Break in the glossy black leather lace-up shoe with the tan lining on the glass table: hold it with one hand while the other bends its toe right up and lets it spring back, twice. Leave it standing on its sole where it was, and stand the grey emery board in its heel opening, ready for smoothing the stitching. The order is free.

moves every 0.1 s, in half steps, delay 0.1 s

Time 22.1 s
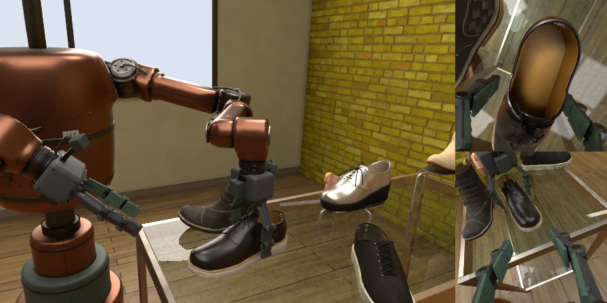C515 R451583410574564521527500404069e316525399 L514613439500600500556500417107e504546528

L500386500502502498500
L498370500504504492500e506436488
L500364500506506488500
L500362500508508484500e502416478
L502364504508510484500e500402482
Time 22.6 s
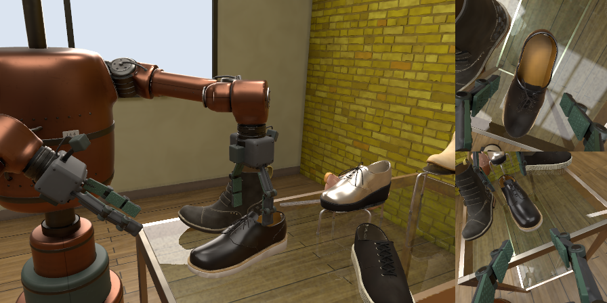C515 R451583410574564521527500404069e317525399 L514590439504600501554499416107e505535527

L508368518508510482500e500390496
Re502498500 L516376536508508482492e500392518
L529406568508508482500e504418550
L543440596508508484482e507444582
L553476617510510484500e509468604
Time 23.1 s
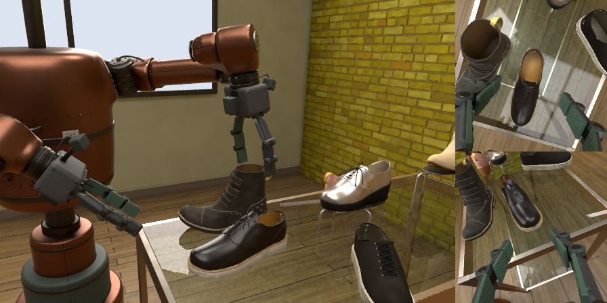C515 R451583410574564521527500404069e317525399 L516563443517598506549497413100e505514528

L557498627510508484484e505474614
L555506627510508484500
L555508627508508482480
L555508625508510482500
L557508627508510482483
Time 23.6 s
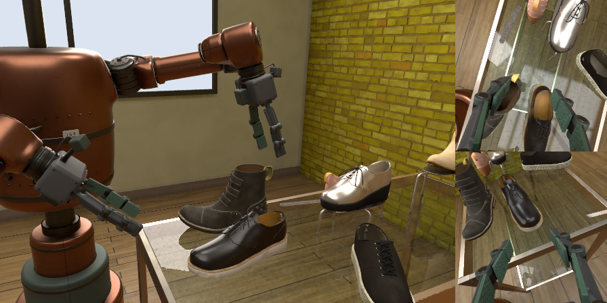C515 R451584410574564521527500404069e317525399 L528561469530595510542497409070e506507552

L557508627508508484500
L555510625508508484481
L553520621508508484500
L549536614510510482488
L541566594510510482500
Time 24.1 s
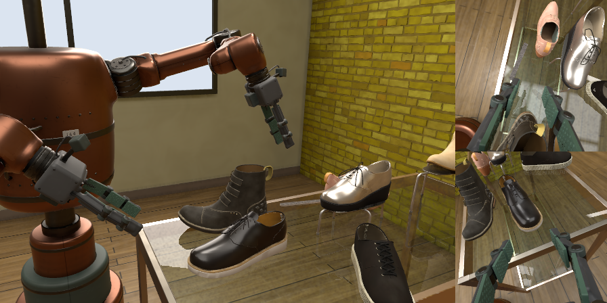C515 R451583410574564521527500404069e317525399 L540563496542590513535497407042e499499576

L529596568508510482500
L516620536508508482500
L508630516508508482500
L500626502508508484500
L500616500506508486500
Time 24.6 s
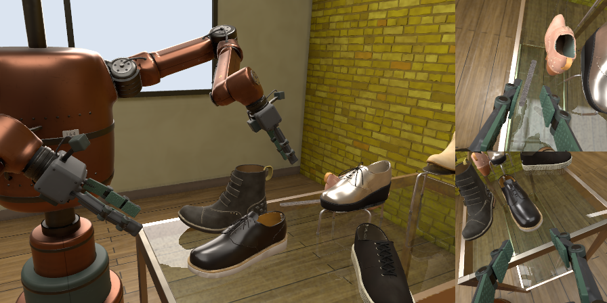C515 R451583410574564521527500404069e317525399 L547583510555582516529499404035e496498582

L498594500504508488500
L500574502502506490500
L500544500
hold
hold
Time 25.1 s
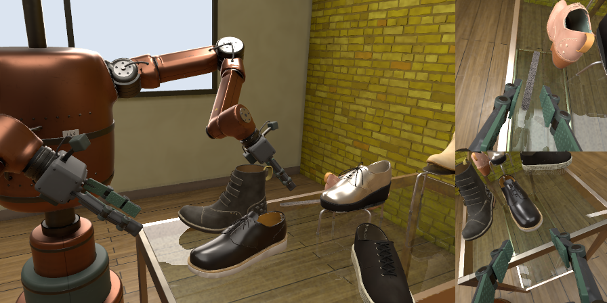C515 R451583410574564521527500404069e317525399 L547603510562577516524500403035e501508577

hold
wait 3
L498498498
hold
hold
hold
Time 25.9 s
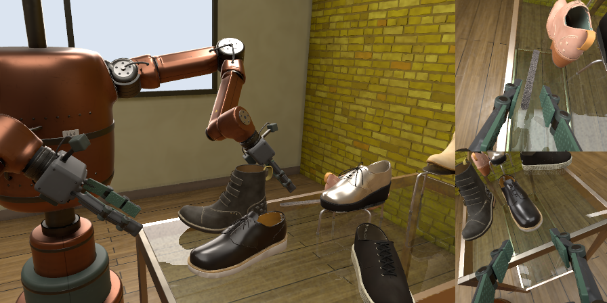C515 R451583410574564521527500404069e317525399 L547603510562577515524500403035e501509577

L500514500
L500530500
L502548500
L502554500e510528480
L502550500
L500540500
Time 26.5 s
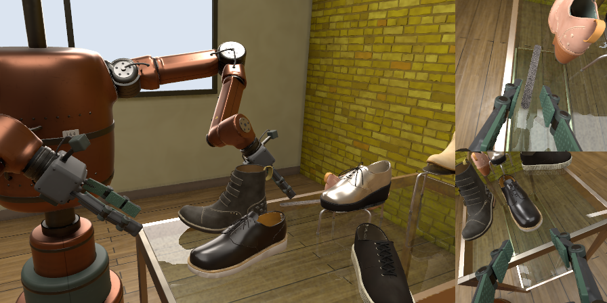C515 R451583410574564521527500404069e317525399 L547609509562577515524500403035e502513575

L500528502
L500520502
L500512502
L500504500
hold
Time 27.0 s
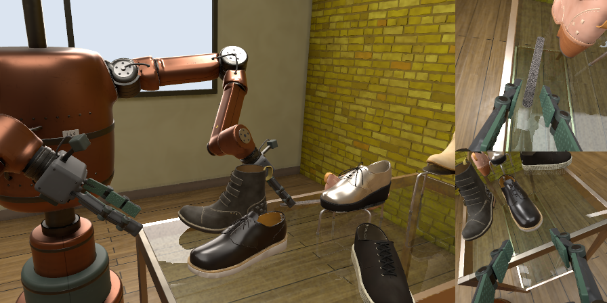C515 R451583410574564521527500404069e317525399 L547616510562577515524500403035e504516573

hold
L500502500500500500490
L500502500500500500490
L500502500500500500490
L500502500500500500471
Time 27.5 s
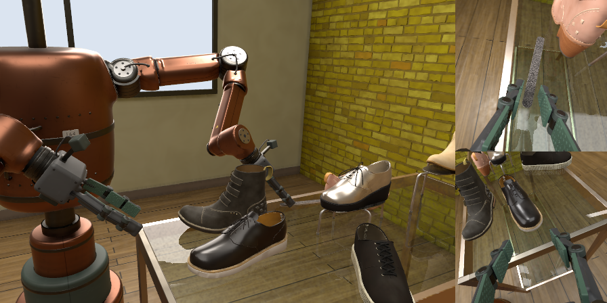C515 R451583410574564521527500404069e317525399 L547616509563576515524500403025e504516573

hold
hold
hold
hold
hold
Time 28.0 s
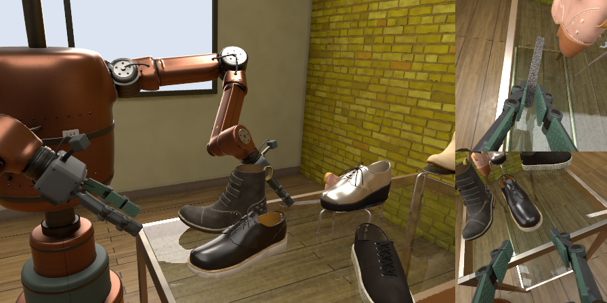C515 R451583410574564521527500404069e317525399 L547617509563576515524500403016e504516573

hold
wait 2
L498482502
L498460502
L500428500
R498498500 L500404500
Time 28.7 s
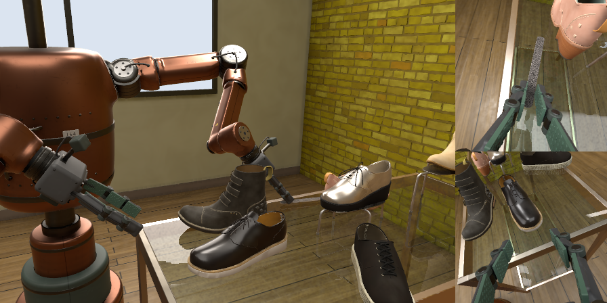C515 R451584410574564521527500404069e317525399 L547613510563576515524500403016e503515574

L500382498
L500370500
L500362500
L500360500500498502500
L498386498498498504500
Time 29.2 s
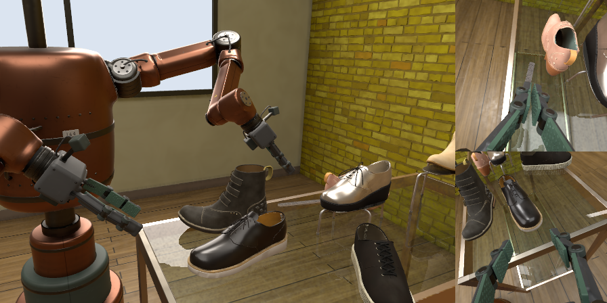C515 R451583410574564521527500404069e317525399 L547587509563576515524500403000e498502580

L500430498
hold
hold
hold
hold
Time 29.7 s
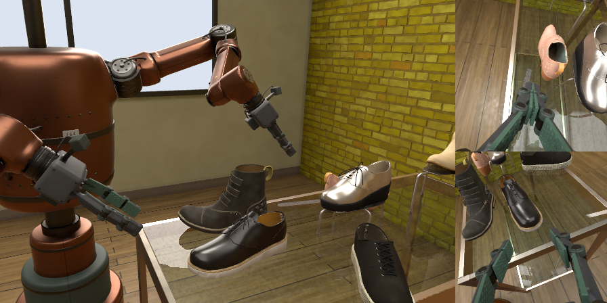C515 R451583410574564521527500404069e317525399 L547576509561578515525499403000e495496584

L496520500500500500518
L496544500500500500536
L494578500
L494596500502500498500
L492602500
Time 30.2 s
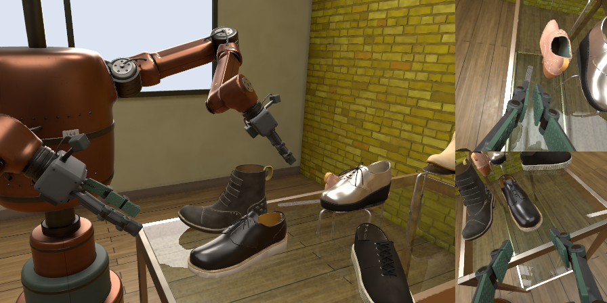C515 R451583410574564521527500404069e316525399 L547584509561578515525499403014e497498582

L494598500
L494582500500502498500
L494564500500502498500
L496538500
hold
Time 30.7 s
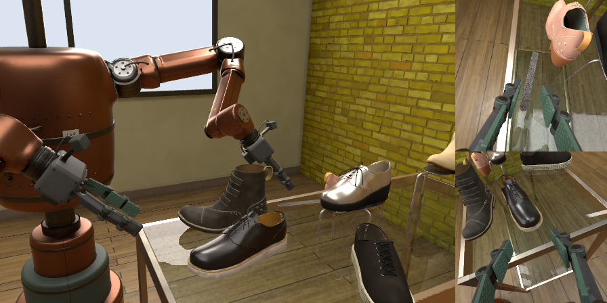C515 R451583410574564521527500404069e316525399 L546602509562577516524500403036e501508577

hold
hold
L498514500
L500530500
L500548500
L500554502500498500500
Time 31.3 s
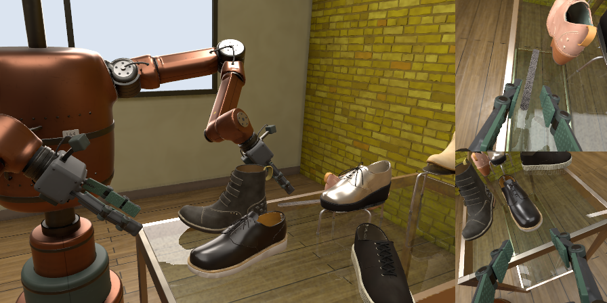C515 R451583410574564521527500404069e317525399 L545606509563577515524500403036e502511576

L500550500
L498540500
L500528500
L500520500
hold
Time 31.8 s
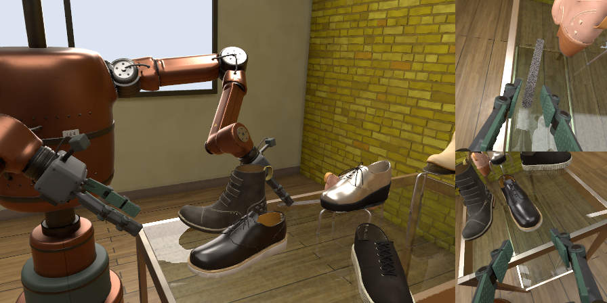C515 R451583410574564521527500404069e317525399 L546615509562576516525500403036e504517574

hold
L498504500
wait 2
L498504500500500500490
L498504500500500502490
L498504500500500502490
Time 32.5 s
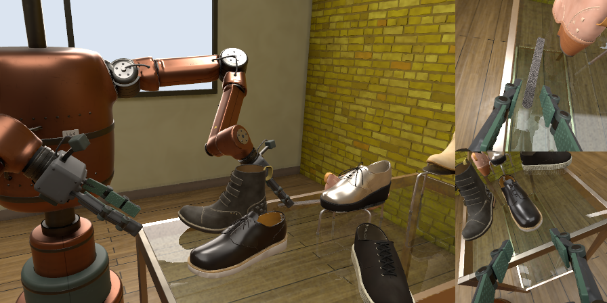C515 R451583410574564521527500404069e317525399 L546616509563576516525500403036e504518573

L498504500500500502490
L500504500500500500474
hold
hold
hold
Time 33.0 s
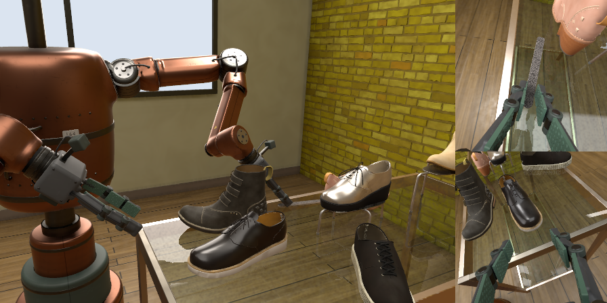C515 R451583410574564521527500404069e316525399 L546617509563576516525500403017e504518573

hold
hold
hold
hold
L498484502
L498464502
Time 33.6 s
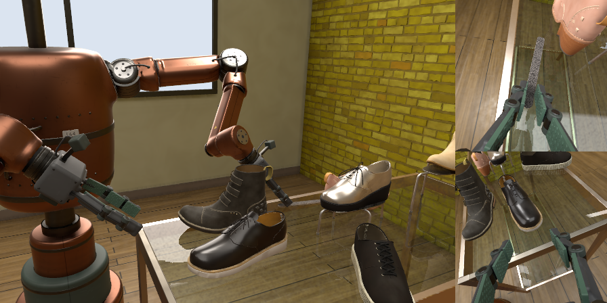C515 R451583410574564521527500404069e317525399 L546617509563576516525500403016e504518573

L500430500
L498404500
L500382500
L500370502
L500364500
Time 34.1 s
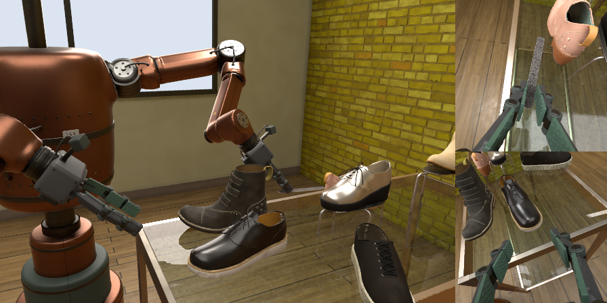C515 R451583410574564521527500404069e317525399 L546602509563576516525500403016e501509577

L496362496500500502500
L490366484496498508500
L482370470492496516500
L474378450488492524500
L467388434486490532500
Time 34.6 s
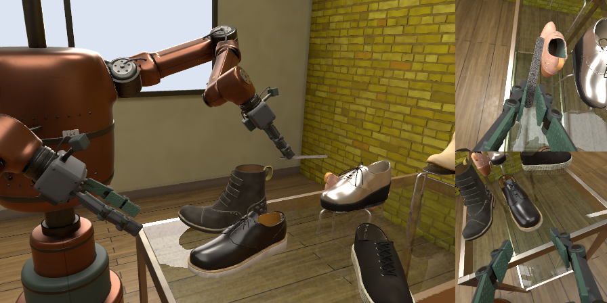C515 R451583410574564521527500404069e317525399 L545577508561578515525499403016e496496583

L459404418482490536500
L453418410480488540500
L453428408478488540500e529518434
L453434408478488542500e527514430
L457438408478488542500e523510428
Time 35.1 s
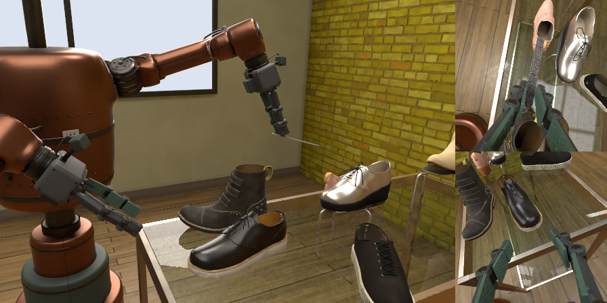C515 R451583410574564521527500404069e317525399 L536553490536593507534494406016e500499575

L459442410478490542500
L463444412480488540500
L465444414478490540500
L467448416478488540500
L469452420478488540500
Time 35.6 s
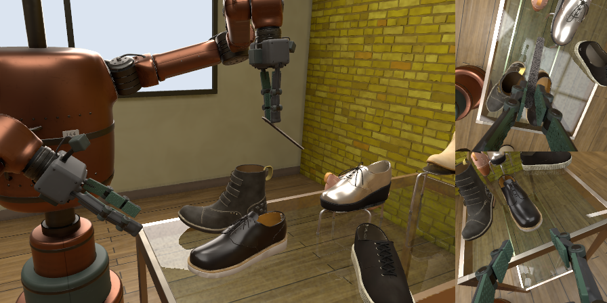C515 R451583410574564521527500404069e316525399 L528542473509599495543491410016e504501559

L471454420478488540500
L473458422478488540500
L473466422478488542500
L475482426478488542500
L483510436478488542500
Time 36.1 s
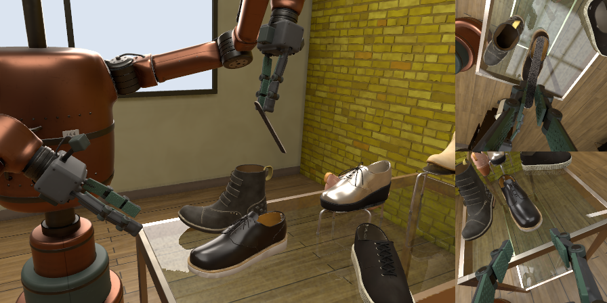C515 R451583410574564521527500404069e316525399 L521531454478595477554492416016e505503546

L492544450478488540500
L508580472478488538500e510542520
L520604492480490534500e508548536
L520614504486492524500e508540534
L514612508
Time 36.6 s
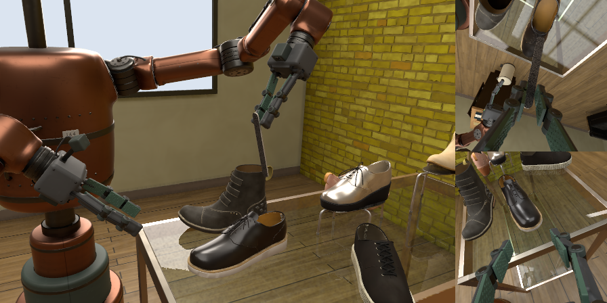C515 R451583410574564521527500404069e316525399 L520538444456581462562497422016e507510545

L504596504
L500576502
L498544500
hold
hold
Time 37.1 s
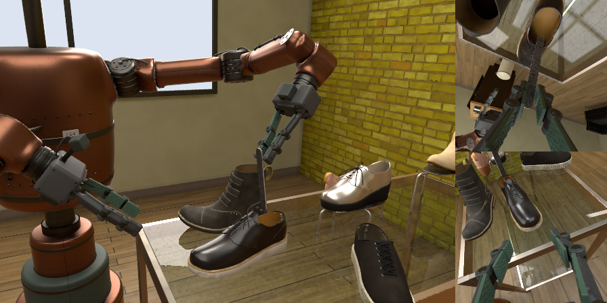C515 R451583410574564521527500404069e317525399 L522560444451575457564498423016e507517549

hold
L498500500
hold
L498508500
L498522500
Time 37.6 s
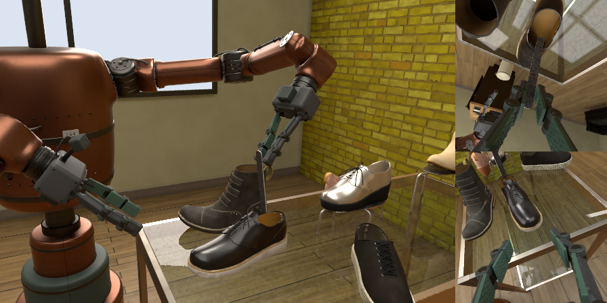C515 R451583410574564521527500404069e317525399 L522561444451576457564498423016e507517549

L496542500
L496560498
L492570496
L488568492
L486558492
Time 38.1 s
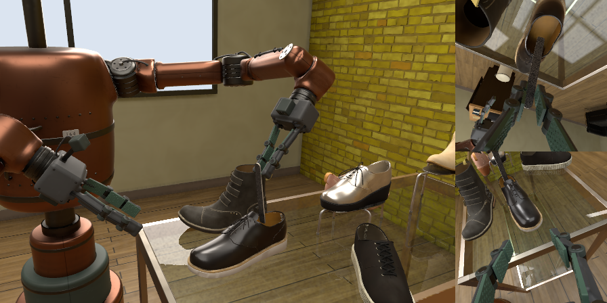C515 R451583410574564521527500404069e317525400 L521570444451576457564498423016e508520549

L486544492
L490532496
L494524498
L498516500
hold
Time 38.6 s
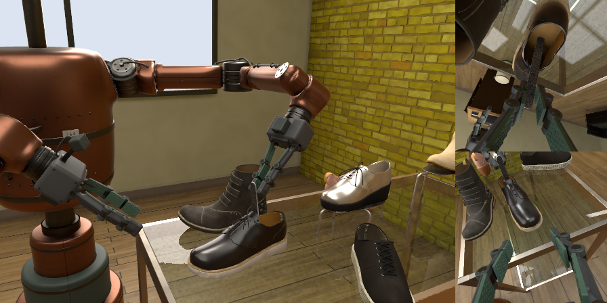C515 R451583410574564521527500404069e317525399 L519579443451576457564498423016e508524549

hold
hold
L500500500
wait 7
L500500500500500500534
hold
hold
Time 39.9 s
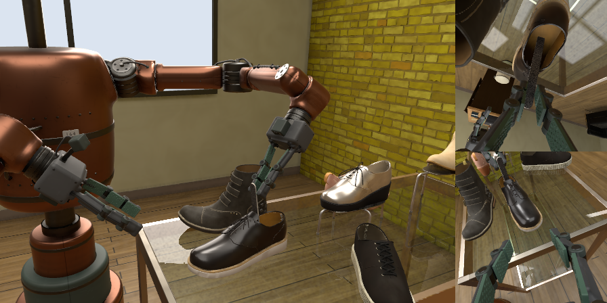C515 R451583410574564521527500404069e316525399 L519580443451575457564498423016e508525549

hold
hold
L498498500
hold
hold
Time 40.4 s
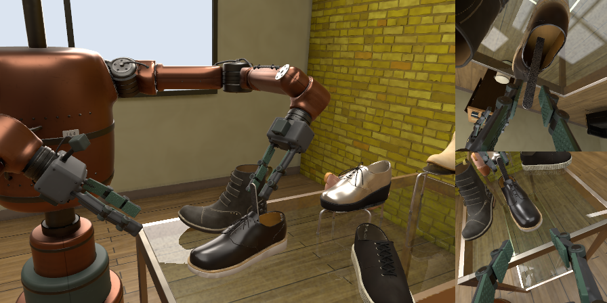C515 R451583410574564521527500404069e317525399 L519580443451575457564498423036e508525549

hold
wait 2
L504492506
L512482512
L520462524
L520442534
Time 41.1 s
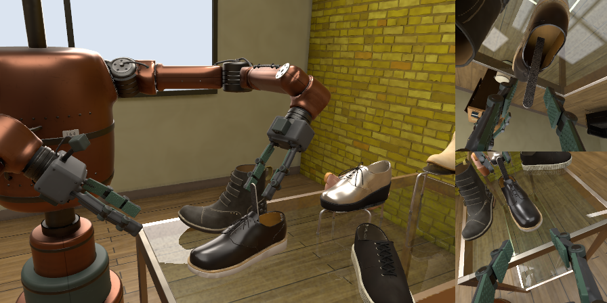C515 R451583410574564521527500404069e317525399 L520579443451575457564498423050e508524549

L510424542
L492416546
L480422544
L476434536
L482456526
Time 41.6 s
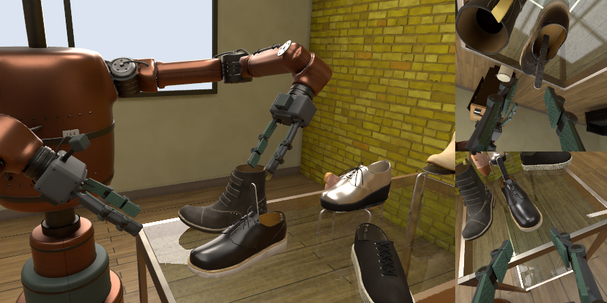C515 R451583410574564521527500404069e317525400 L521565452451576456564498424050e507517557

hold
hold
hold
hold
L498498500
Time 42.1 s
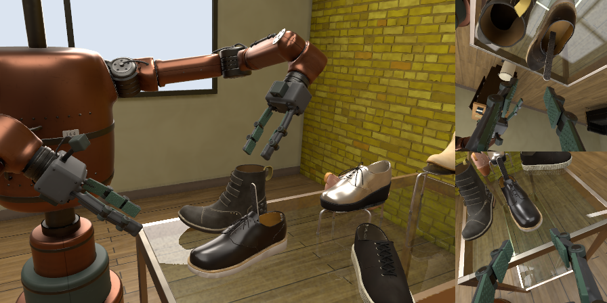C515 R451583410574564521527500404069e317525399 L519559455451576457564498423050e506514560

hold
hold
hold
hold
hold
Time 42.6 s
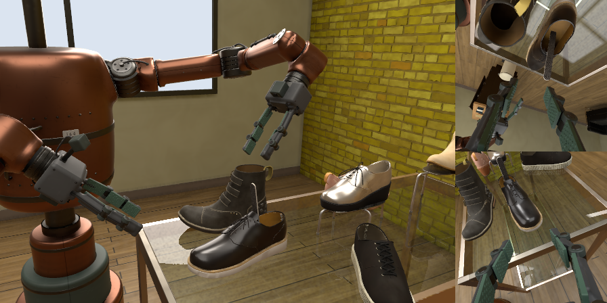C515 R451583410574564521527500404069e317525399 L519559455451575457564498423050e506514560

hold
hold
hold
hold
hold
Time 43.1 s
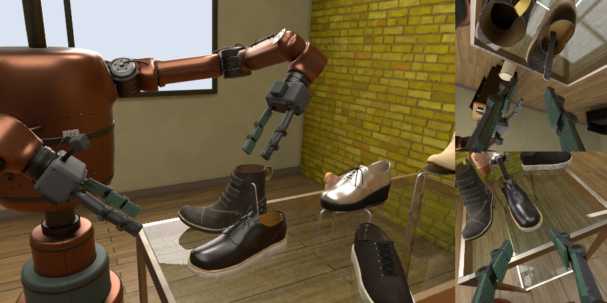C515 R451583410574564521527500404069e317525399 L519559455451575457564498423050e506514560

done
